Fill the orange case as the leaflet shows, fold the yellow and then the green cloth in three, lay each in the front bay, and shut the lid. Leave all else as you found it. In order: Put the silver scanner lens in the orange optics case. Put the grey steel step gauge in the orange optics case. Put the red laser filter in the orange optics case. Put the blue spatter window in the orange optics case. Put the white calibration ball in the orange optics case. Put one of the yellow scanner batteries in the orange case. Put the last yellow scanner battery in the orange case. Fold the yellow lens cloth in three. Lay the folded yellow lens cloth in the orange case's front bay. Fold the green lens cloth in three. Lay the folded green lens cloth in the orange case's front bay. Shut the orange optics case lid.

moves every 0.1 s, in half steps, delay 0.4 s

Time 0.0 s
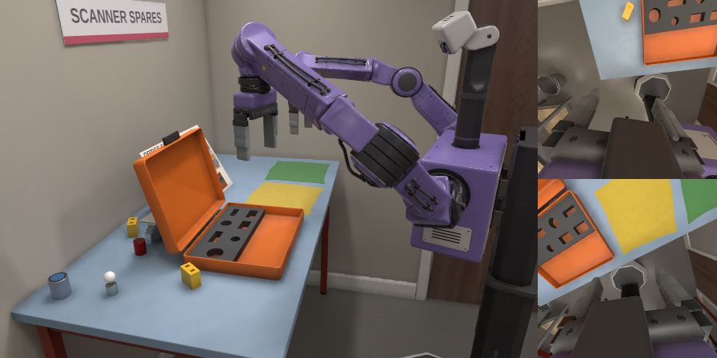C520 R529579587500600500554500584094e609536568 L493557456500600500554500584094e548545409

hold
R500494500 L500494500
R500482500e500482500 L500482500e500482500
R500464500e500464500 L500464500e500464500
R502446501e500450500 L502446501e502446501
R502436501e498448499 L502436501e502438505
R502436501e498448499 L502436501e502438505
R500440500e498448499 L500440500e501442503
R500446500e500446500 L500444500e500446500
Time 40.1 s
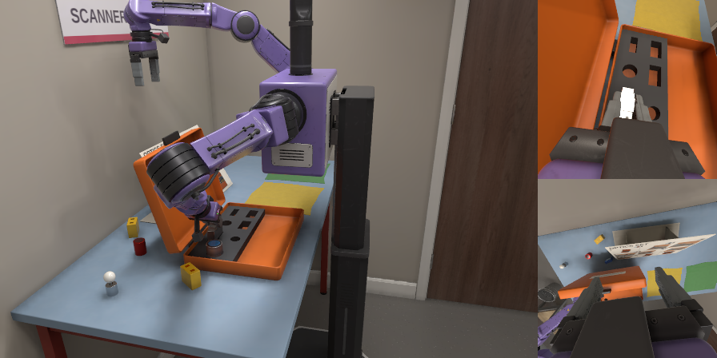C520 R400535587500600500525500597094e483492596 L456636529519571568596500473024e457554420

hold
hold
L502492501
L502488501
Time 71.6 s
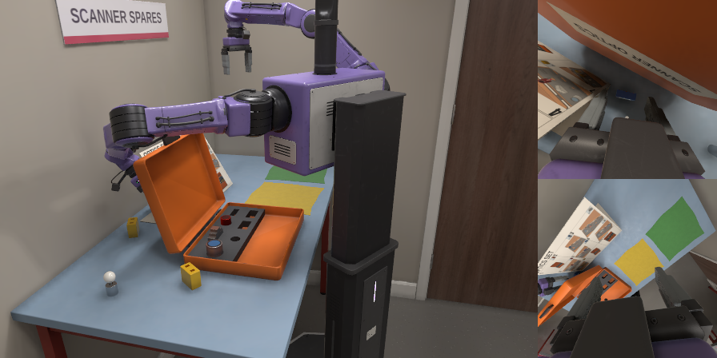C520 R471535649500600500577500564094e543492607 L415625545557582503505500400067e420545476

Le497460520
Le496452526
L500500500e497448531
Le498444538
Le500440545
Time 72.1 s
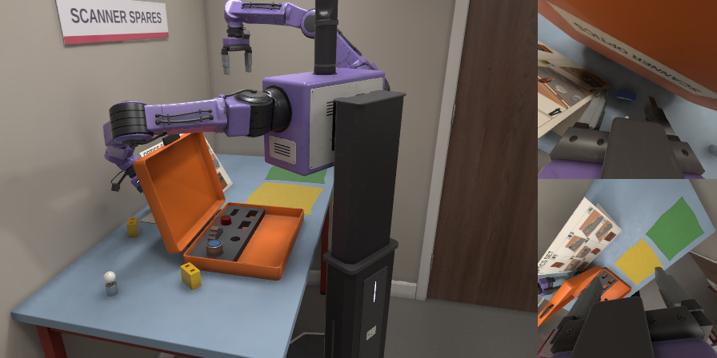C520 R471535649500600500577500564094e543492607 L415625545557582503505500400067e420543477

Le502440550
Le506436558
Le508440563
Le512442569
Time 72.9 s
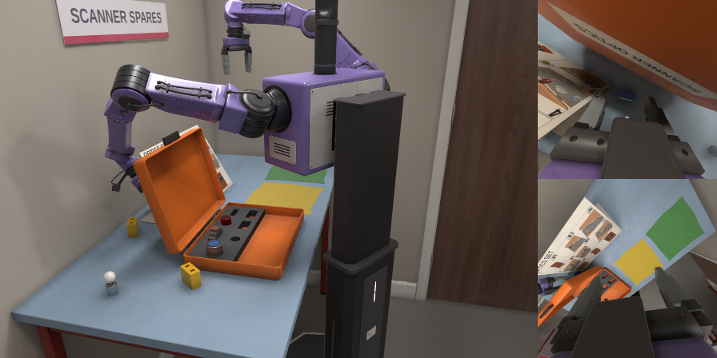C520 R471535649500600500577500564094e543492607 L416625545558582503506500400067e419525491

hold
hold
L502502501
L504518500
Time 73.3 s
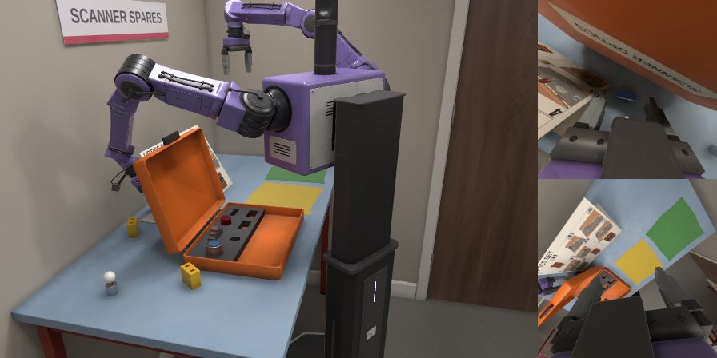C520 R471535649500600500577500564094e543492607 L415625545557582503505500400067e421520497

L509538499
L514556497
L516564497
L519568496502502501500
L518566498
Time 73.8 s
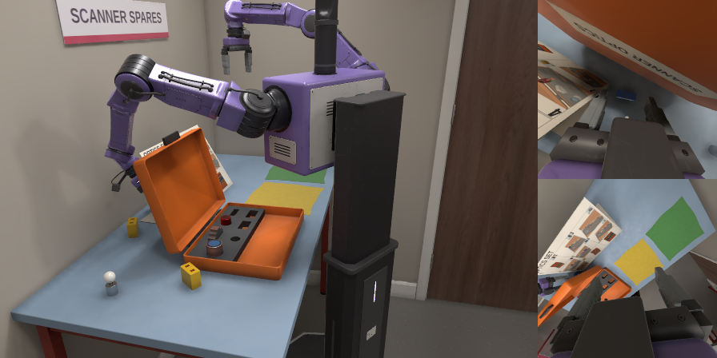C520 R471535649500600500577500564094e543492607 L415625545557582503505500400067e421520498

L518562498
L516554497
L510536497
hold
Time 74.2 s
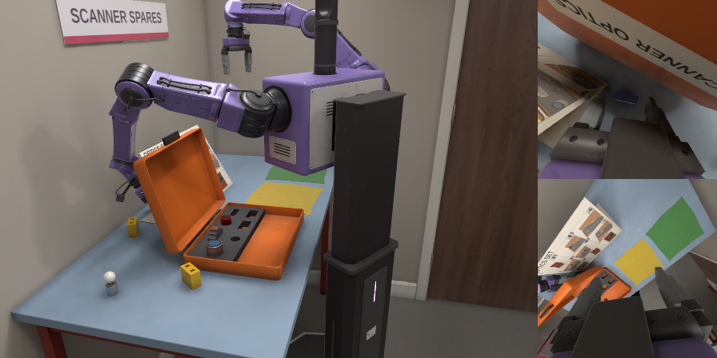C520 R471535649500600500577500564094e543492607 L418635545558582503505500400067e419526500

hold
L500502500500500500495
hold
hold
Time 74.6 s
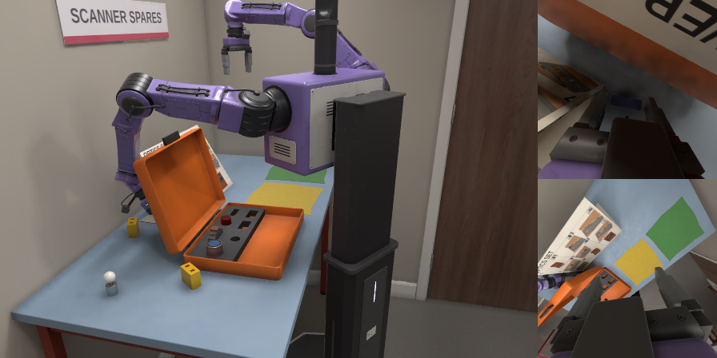C520 R471535649500600500577500564094e543492607 L421645544558582503504500400067e418532503

hold
L500500500500500500483
hold
hold
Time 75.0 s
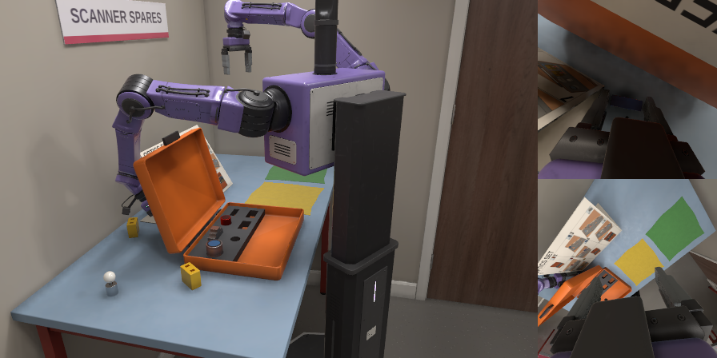C520 R471535649500600500577500564094e543492607 L421645544557582503504500400062e418532503

hold
hold
L502500501500500500490
hold
hold
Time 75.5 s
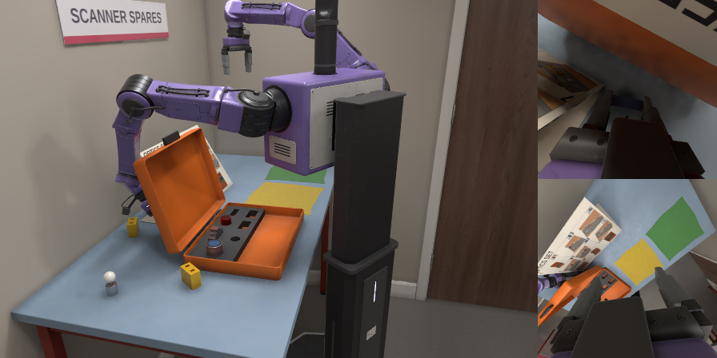C520 R471535649500600500577500564094e543492607 L421646544558582503504500400051e418532503

hold
L494476500
L485448499
L477416500
L473398498
L475402497
L480420497
L488450498
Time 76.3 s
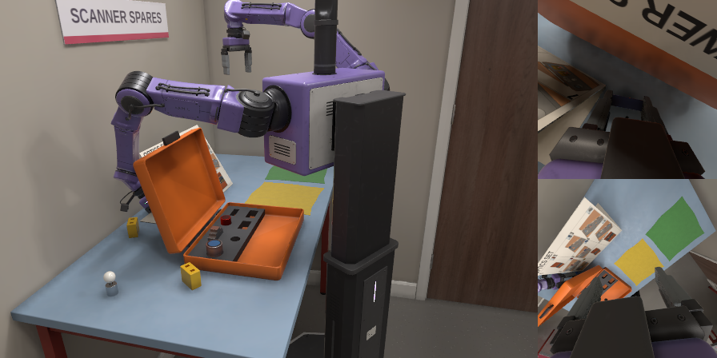C520 R471535649500600500577500564094e543492607 L419641544557582503505500400051e418530502

hold
hold
hold
hold
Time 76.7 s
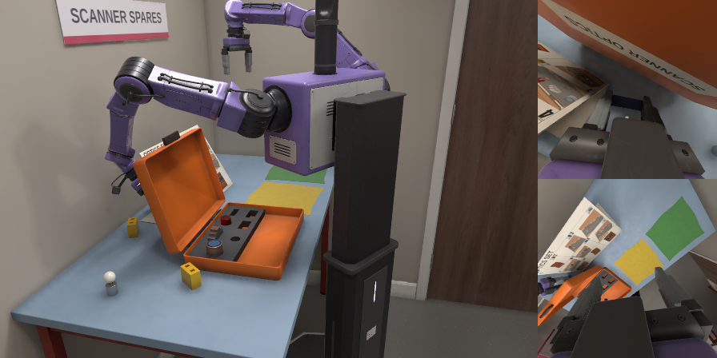C520 R471535649500600500577500564094e543492607 L415626544557582503505500400051e420521497

hold
Le498504493
Le494522470
Le491538450
L500500500e490554436
Le492560437
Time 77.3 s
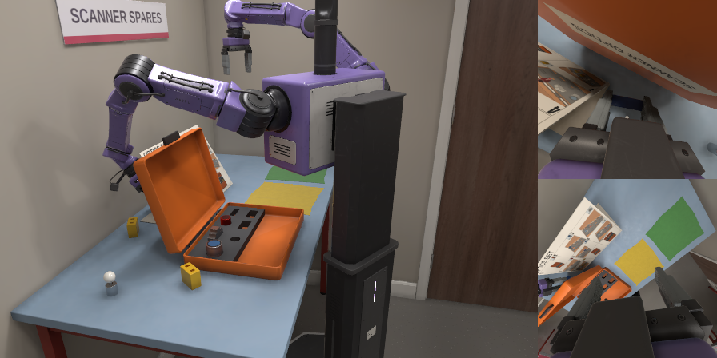C520 R471535649500600500577500564094e543492607 L415624544558582503504500400051e421520496

Le496564438
Le498562448
Le502556456
Le503550463
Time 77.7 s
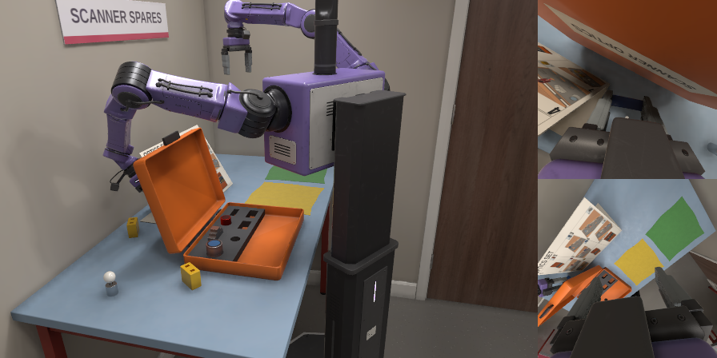C520 R471535649500600500577500564094e543492607 L415624544558582502504500400051e420525490

Le504548467
Le504544474
Re501494498
Le502516490
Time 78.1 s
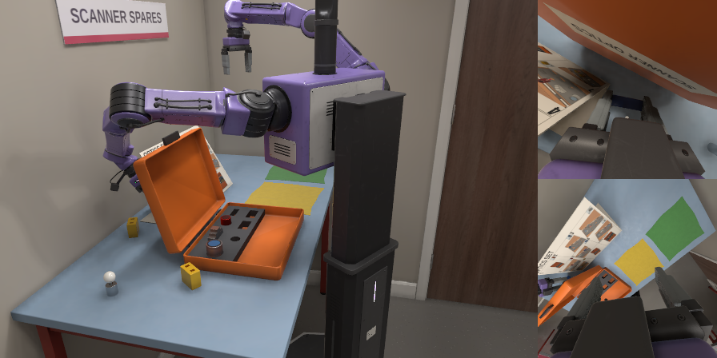C520 R471535649500600500577500564094e543492607 L415624544558582502504500400051e419535481

hold
hold
hold
hold
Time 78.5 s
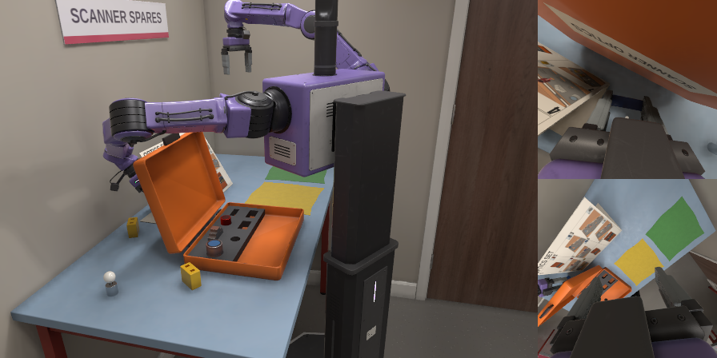C520 R471535649500600500577500564094e543493607 L415624544558582503504500400051e420542477

L492498476499498502500
L481496448499494504500
L470494416499492504500
L461492393500490506500
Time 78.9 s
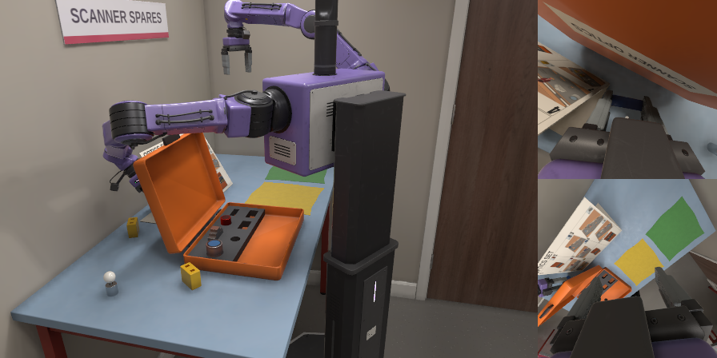C520 R471535649500600500577500564094e543493607 L415624544558582503504500400051e420543476

L458492379500490506500
L456492374498488506500
L457492372498488506500
L455492372497488507500e554520426
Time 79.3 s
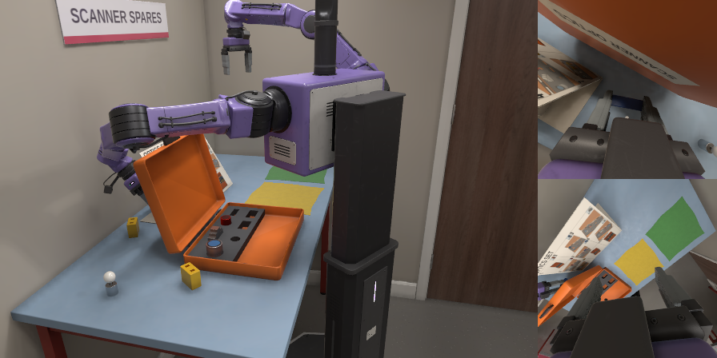C520 R471535649500600500577500564094e543493607 L412624537556583504507500400051e422543470

L455492372497488507500
L453492369497490507500
L455492372498490506500
L457492377498490506500
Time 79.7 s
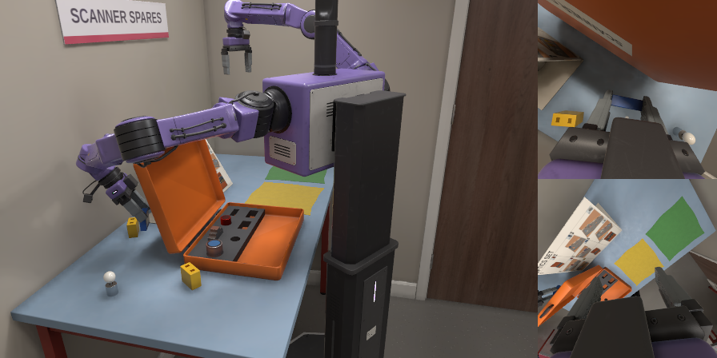C520 R471535649500600500577500564094e543493607 L405622515552585508515500401051e430547455

L463494394498490506500
L471494418
L482496451499496504500
hold
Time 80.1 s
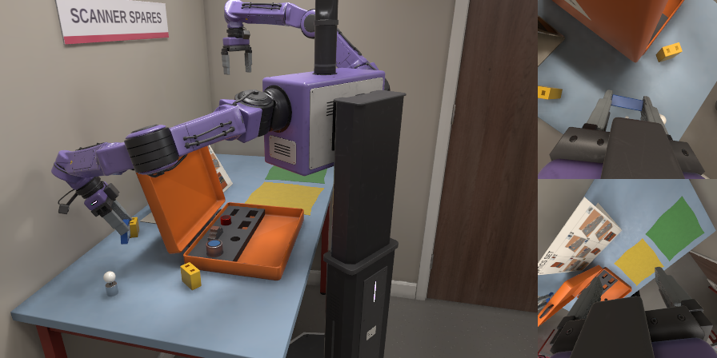C520 R471535649500600500577500564094e543492607 L397621494548587511521500402051e439550446

L497498492
hold
hold
hold
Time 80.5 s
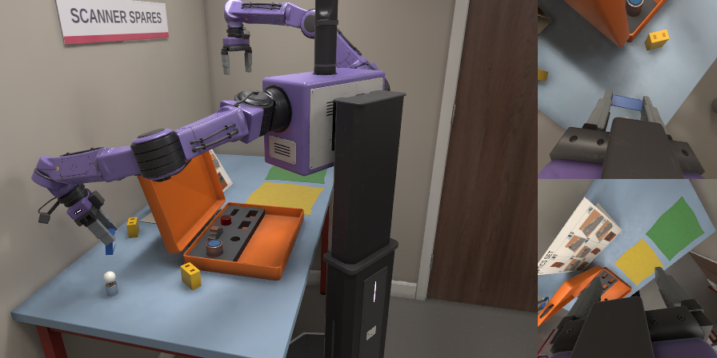C520 R471535649500600500577500564094e543492607 L393620481546588512525500403051e443552442

B498500504
B493500516
B485500532
R501496492 L503500493 B478499548
B473499560
